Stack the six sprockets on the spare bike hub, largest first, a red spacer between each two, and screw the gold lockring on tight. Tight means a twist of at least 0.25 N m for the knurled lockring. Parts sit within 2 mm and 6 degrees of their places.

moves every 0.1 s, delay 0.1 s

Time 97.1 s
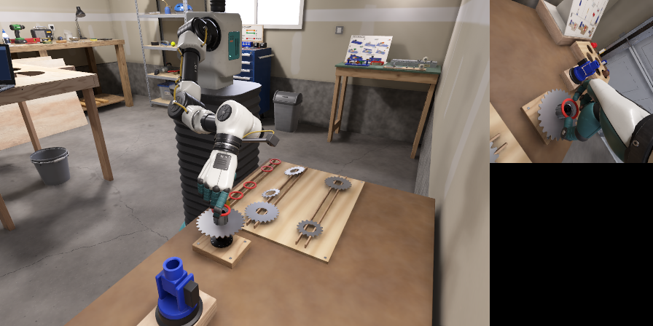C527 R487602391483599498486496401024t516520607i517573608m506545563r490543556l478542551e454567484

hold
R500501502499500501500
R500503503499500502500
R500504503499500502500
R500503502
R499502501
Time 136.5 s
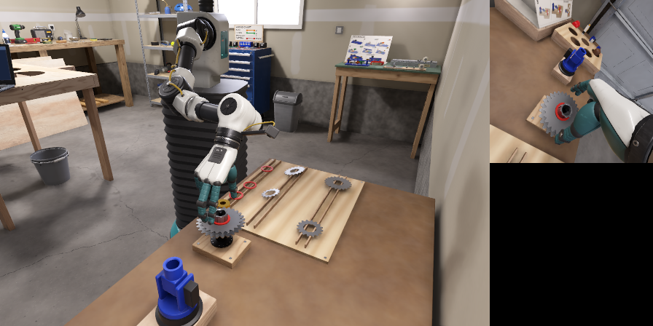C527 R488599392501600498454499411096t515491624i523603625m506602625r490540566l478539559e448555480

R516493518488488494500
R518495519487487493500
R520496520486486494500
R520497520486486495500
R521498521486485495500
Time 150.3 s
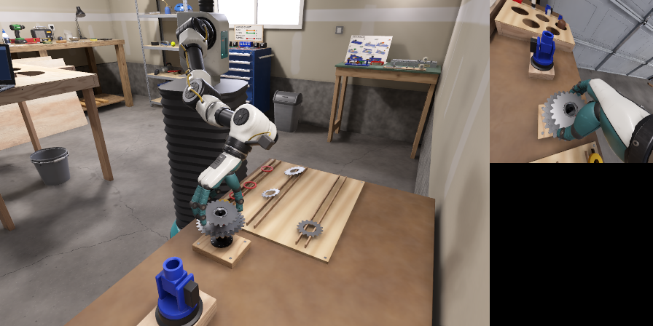C527 R488604391509598485412501453078t515501624i524596625m506592625r490543556l478542551e467557483

R497497504
R497498504497500498500
R498498504493500496500
R497499504491500495500
R498499504491500495500t500511500i498491501m500499500
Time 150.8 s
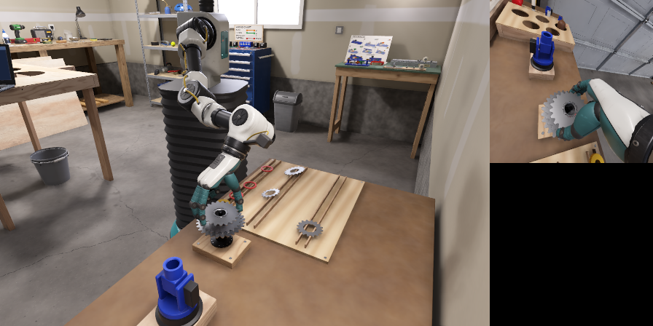C527 R487604391512598481412501452079t517500625i524596625m507592625r490543556l478542551e462559483

hold
R499499502
Rt498510501i498493501
Rt498508501i499494501m500501501
Rt498506501i499495501r500500501l501499501
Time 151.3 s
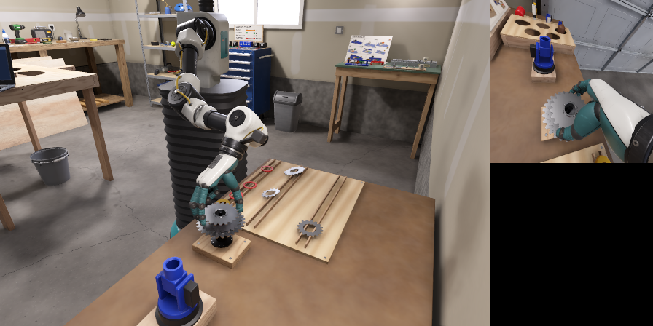C527 R487604391516595473412501452079t517500624i523596625m507593625r490543556l478542551e455560484

Rm500501500r500499502l501499502
Rt499510501i499491501m500498500
Rt499509501i499493501r500499500l500500501
Rt500503500i500498500m500499500r500501499l500500499
Rt500499500i500502500m500501500
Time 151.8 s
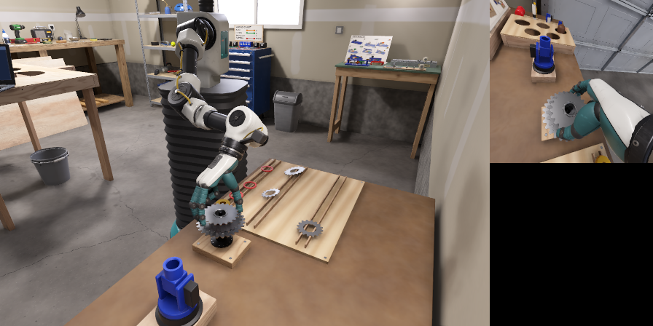C527 R487604391516595473412501452079t516500625i524596625m507593626r490542558l478541553e455560484

Rt500496500i500504500m500504500
Rt500495500i500504500m500506500
Rt499492500i500505500m500509500r500498503l500500503
Rt499495500i500502500m499508500r500499504l500499503
Rm499504500r500500504
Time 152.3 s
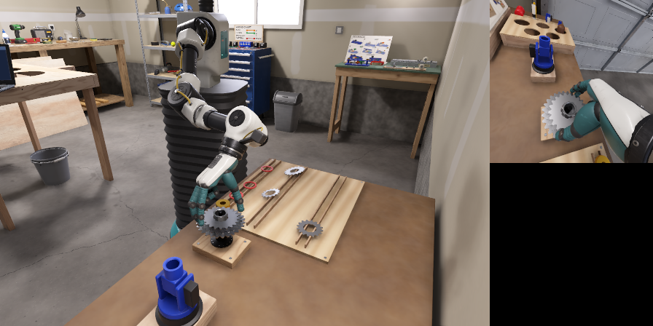C527 R487604391516595474412501452091t516494624i524602625m507599626r490542558l478541552e455560484

Rr500500504l501498503
Rm500499499r500500503l501499503
Rm500499500l501499503
R499496502r500500502
R499495502l500500502
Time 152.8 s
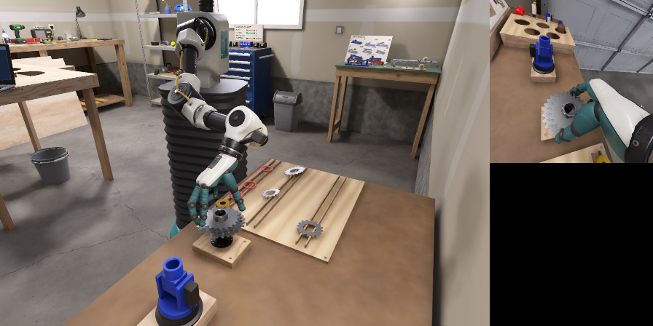C527 R487604391516595474412501452094t515492624i523599627m506603625r490542564l479539558e455560484

R499492502r500499501
R500489502r500499501
R500483501
R500480501r500499501
R499480501
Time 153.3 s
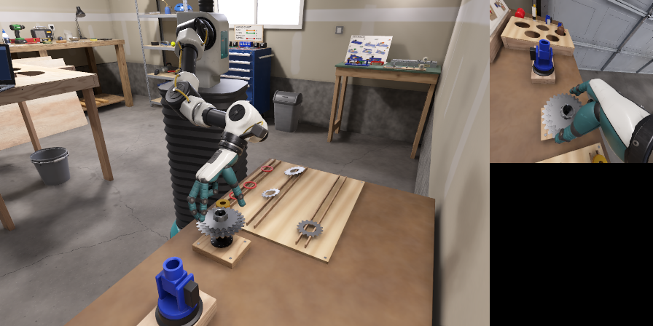C527 R487600391516595473412501452094t515492624i523599627m506602626r490541566l479539559e454559483

R499485502
R499490502
hold
hold
hold
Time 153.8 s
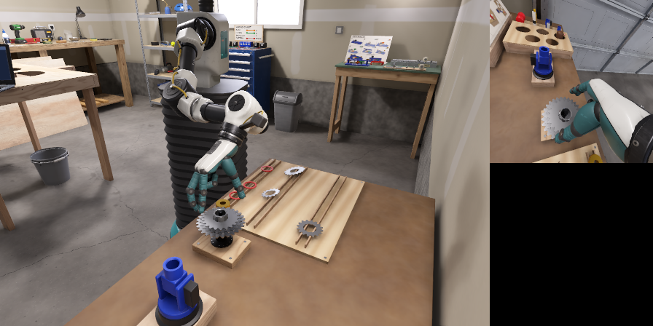C527 R487595391516595474412501452094t515492624i523599627m506602626r490540566l479539559e452557481

hold
hold
R500499501
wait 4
Rt500499500i499504499m500493500
Rt499498499i496505498m499471493
Rt500497499i494506498m499448472
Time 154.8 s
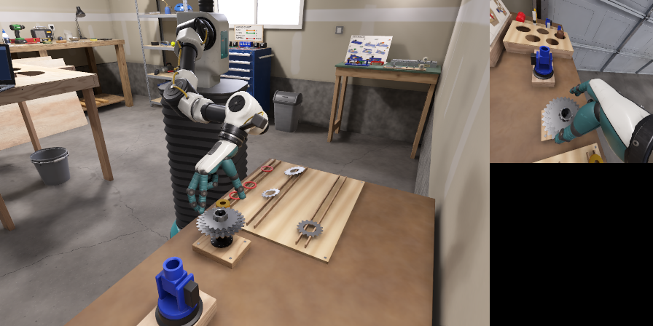C527 R487596391516595474412501452093t515491624i523600626m506598626r490540566l479539559e453557481

Ri493505498m500452456
Rt500498500m501472461
Rm500492478
Rm501498493
Rm500499494
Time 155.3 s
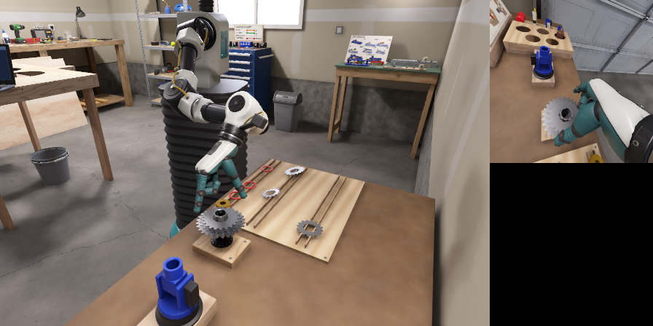C527 R487596391516595474412501452072t515488623i515605624m506545579r490540566l479539559e453557481

R500498502499500500500t500510502i500495502
R502497508497498500500t500516501i500489502
R504497516495494500500t500516498i500489501
R506498524492490501500t500511494i500488497
R507500528489487502500t501510488i500490492
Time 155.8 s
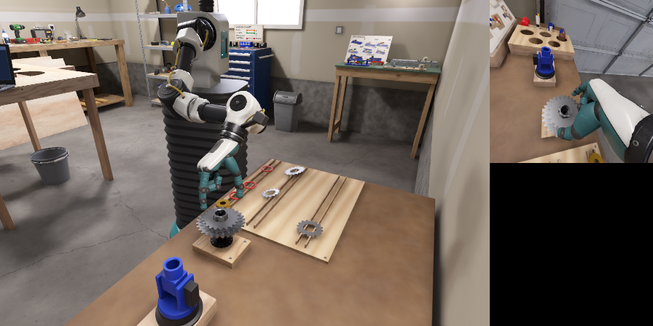C527 R488595394517594470414499448050t515504623i515594626m506544574r490540566l479539559e448557482

R508502531488485502500t501510485i501486482
R509503532488483503500t501507496i500495498
R510504532488483504500t499500500i499499496
R511505533488483505500t499500499i499500498
R511505533489483506500t499503497i500495495m500500499r500500499l500500499
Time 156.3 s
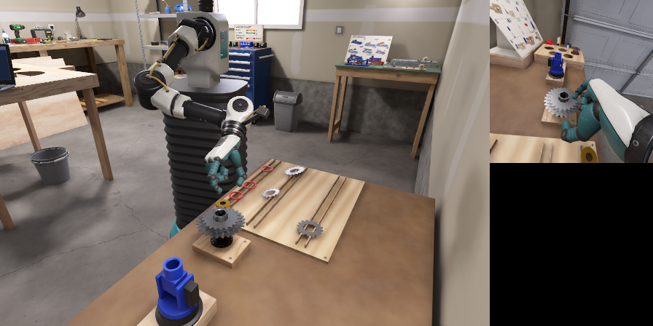C527 R493597408521587456431482430034t516514613i515582616m506544574r490540566l479539559e429551482

R512505534491483507500t500508496i501492497m500500497r500500497l501500498
R512506534494483509500t500499500i500501500m501500500r499500500l500500501
R513506535496482511500t500500501i500499499m501500500r500501500l500501500
R513506535498482512500t500497497i500503496m500500502r500500502l500500501
R513507536499482512500t500499500i500500499r500500501
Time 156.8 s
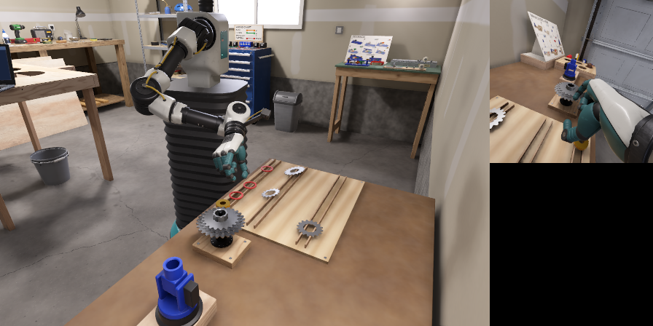C527 R499600424522585452457465417029t515516611i515578611m507544573r490540565l479539559e422557488

R513508535499482511500t500503499i500497499m500500498r500500498l500500498
R514508536499481511500t500500499i500500499m500500501r499500500l500500501
R514508536499482511500t501503498i501497498m500500499r500500499l500500499
R514509537499482510500t501505498i501495498m500500497r500500497l501501498
R514510537499482510500t501498499i500502499m500500501r500500501l501500501
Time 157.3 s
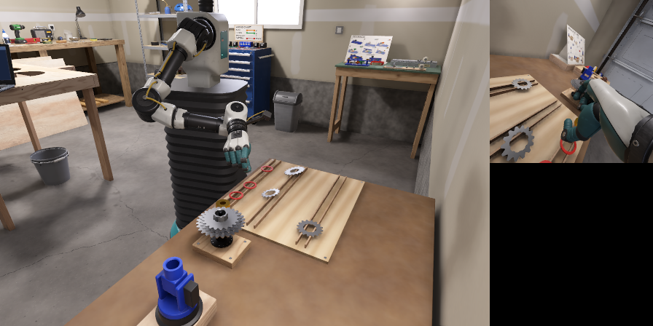C527 R504604441519588457491458410027t516518608i516576608m506544573r490540565l478539559e419567499

R514510537500481510500r500500502
R514510537503482511500r500500502l500500502
R513509535506483511500r500500501l500500501
R514509534509483510500
R514509533510484510500t499500500
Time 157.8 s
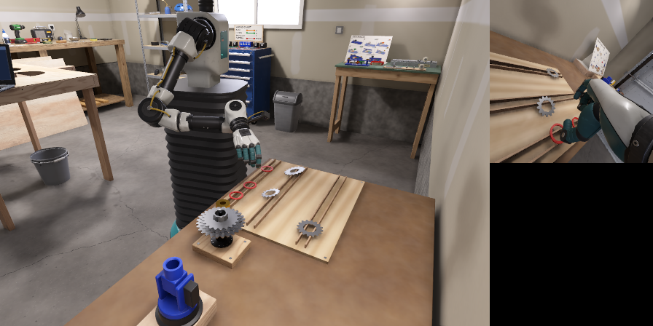C527 R511610459514593466525463410030t517516607i516578607m506544575r490540566l479539560e418578512

R514509533511484510500
R514510534511484509500
R514511534512484509500
R515512535512485508500
R514512534511486507500
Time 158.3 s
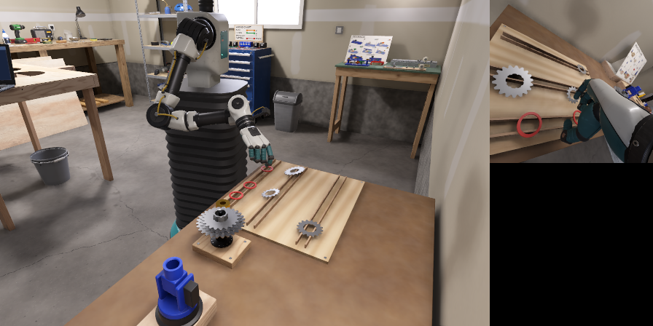C527 R517616475506599487552486416030t516516607i516578607m506544575r490540566l479539560e423585520

R513512532510488505500
R511510529507492503500
R509509524505495502500
R506505515
hold
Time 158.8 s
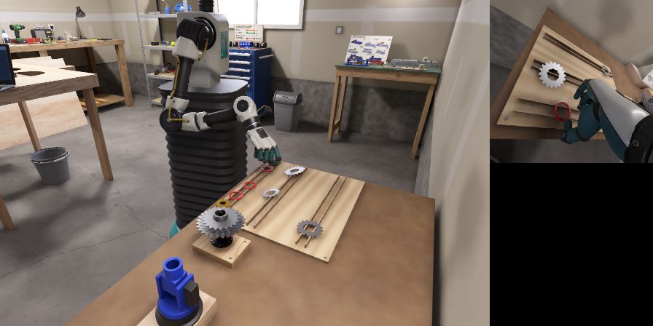C527 R522621489500600500565500424030t516516607i516578607m506544575r490540566l479539560e431592532

R501499502
hold
hold
R500507501
R500514501
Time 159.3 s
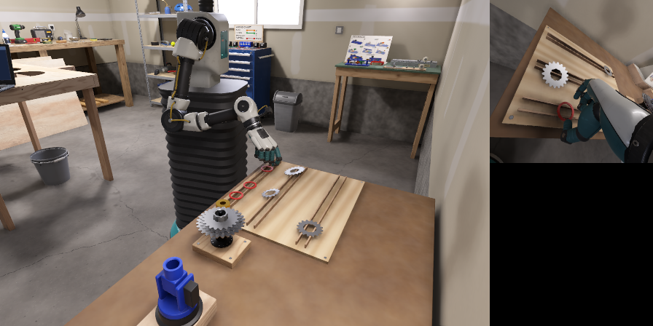C527 R522622490500600500565500424030t516516607i516578607m506544575r490540566l479539560e432593534

R500518501
R500513501
R500508501
hold
hold
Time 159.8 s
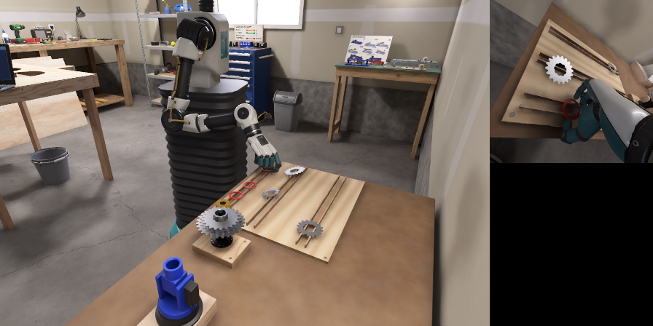C527 R522628490500600500565500424030t516516607i516578607m506544575r490540566l479539560e432593536

hold
hold
hold
R501499500
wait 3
Rt501504499i501495500
hold
R501498501t501505499
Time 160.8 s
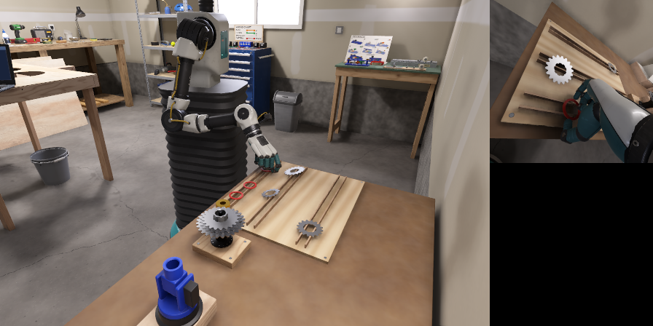C527 R522628490500600500565500424027t516517607i516576607m506544575r490540566l479539560e432593536

Rt500503500i500498500
Rt500501500m500500499r500500499l500500499
Rt500503499i500495498m500500497r500500497l500500497
Rt500504499l501500497
Ri501494498m500500497r500500497
